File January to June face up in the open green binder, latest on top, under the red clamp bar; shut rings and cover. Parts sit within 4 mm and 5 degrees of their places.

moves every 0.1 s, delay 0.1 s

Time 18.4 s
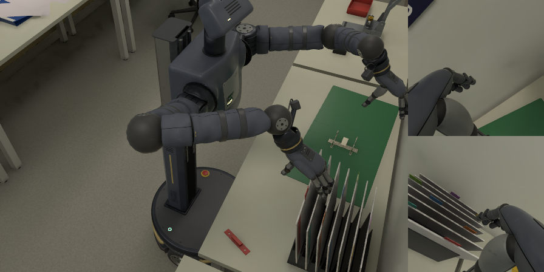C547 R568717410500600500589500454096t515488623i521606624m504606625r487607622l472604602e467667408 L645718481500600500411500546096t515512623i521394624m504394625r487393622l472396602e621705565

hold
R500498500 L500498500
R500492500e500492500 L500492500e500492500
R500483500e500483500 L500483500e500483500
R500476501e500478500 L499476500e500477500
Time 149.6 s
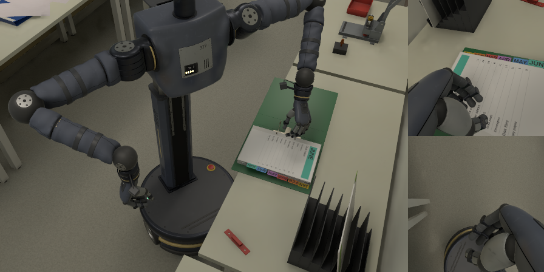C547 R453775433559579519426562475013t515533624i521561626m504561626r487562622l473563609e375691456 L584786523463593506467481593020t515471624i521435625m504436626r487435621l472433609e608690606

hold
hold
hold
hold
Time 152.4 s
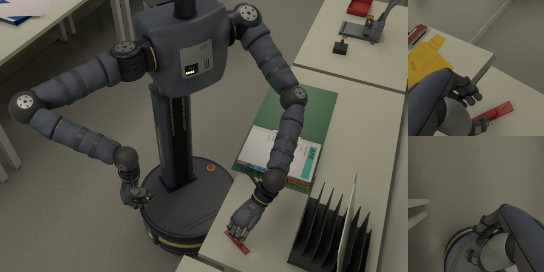C547 R453775432559579519425562475013t515533624i521561626m504561626r487562622l473563609e375691455 L528794418492600503575504566028t515475624i521432625m504432626r487432621l472430609e576727503

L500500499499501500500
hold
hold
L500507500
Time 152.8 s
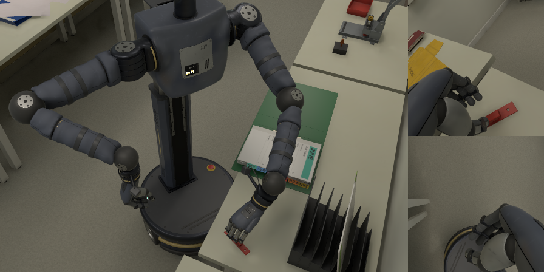C547 R454775432559579519425562475013t515533624i521561626m504561626r487562622l473563609e375691455 L527795416492600501577506563028t515475624i521432625m504432626r487432621l472430609e574727502

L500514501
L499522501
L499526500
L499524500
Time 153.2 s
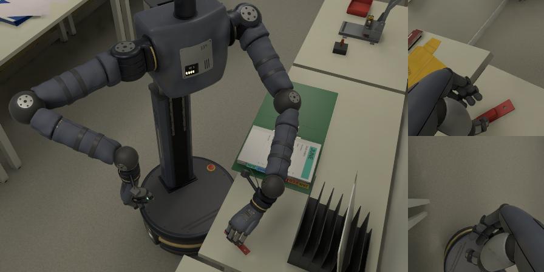C547 R454775432559579519425562475013t515533624i521561626m504561626r487562622l473563609e375691455 L527800417492600501577505563028t515475624i521432625m504432626r487432621l472430609e571730502

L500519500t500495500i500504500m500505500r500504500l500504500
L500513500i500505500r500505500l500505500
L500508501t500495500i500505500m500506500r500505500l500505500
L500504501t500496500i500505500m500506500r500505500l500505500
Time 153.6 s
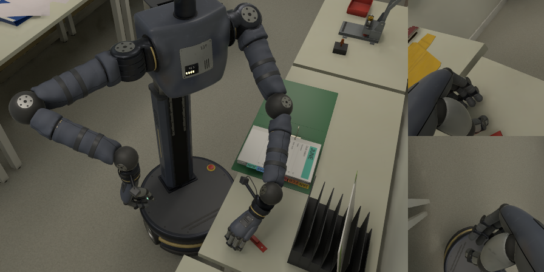C547 R454775432559579519425562475013t515533624i521561626m504561626r487562622l473563609e375691455 L527809417492600501577506563021t515471624i521435625m504436626r487435621l472433609e565734501

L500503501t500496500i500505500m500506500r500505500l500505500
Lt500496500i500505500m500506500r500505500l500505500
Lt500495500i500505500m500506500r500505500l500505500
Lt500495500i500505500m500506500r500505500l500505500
